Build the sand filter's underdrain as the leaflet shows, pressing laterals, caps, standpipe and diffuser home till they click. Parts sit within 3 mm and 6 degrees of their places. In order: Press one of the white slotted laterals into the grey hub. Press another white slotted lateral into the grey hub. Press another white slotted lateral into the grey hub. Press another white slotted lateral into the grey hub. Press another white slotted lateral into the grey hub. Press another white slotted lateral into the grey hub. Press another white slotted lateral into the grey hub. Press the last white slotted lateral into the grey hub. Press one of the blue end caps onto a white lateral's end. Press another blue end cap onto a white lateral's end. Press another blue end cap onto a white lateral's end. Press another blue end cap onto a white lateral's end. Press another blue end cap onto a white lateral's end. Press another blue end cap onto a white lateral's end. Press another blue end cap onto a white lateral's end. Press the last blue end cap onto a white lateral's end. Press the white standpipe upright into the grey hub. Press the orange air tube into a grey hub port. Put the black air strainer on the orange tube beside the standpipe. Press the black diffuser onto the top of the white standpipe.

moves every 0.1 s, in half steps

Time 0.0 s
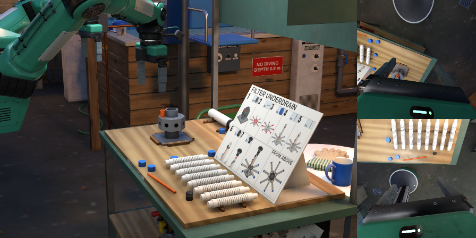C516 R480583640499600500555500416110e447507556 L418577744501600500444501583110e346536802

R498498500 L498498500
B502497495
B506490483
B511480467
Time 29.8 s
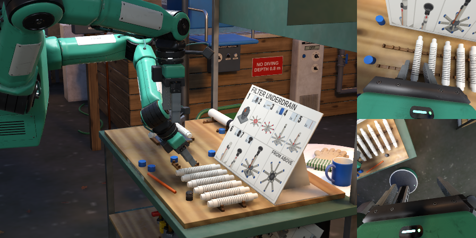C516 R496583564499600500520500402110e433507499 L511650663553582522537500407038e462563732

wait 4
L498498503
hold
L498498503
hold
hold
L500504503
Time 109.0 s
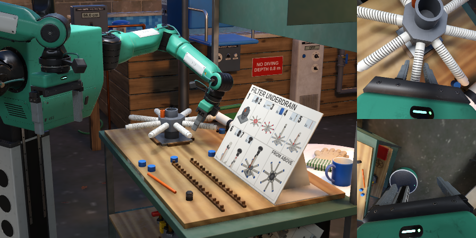C516 R432583541500600501445500417110e341508538 L517647749458589518540500592038e484566806

hold
L498496500
L502490500
L510480497
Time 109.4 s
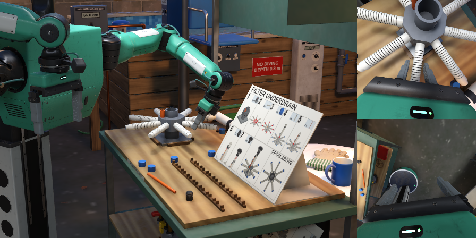C516 R431583541500600501445500417110e341508538 L517646749458589518540500592038e484566806

L519464491498496500500
L531450488498492500500
L551448487494478501500
L571454484488460502500
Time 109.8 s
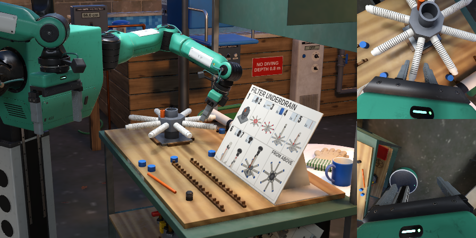C516 R431583541500600501445500417110e341508538 L526636746455589509528504596038e485566805

L588462476487442506500
L600468462488432514500
L606476451487426520500
L607484443487424524500
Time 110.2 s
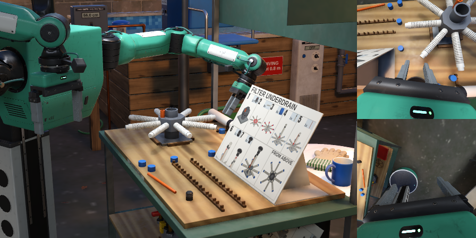C516 R431583541500600501445500417110e341508538 L545630739449584480483513598038e495568799

L607498439487426524500e565514445
L607512439489430522500e564512439
L607532441491434521500
L602552446495440521500
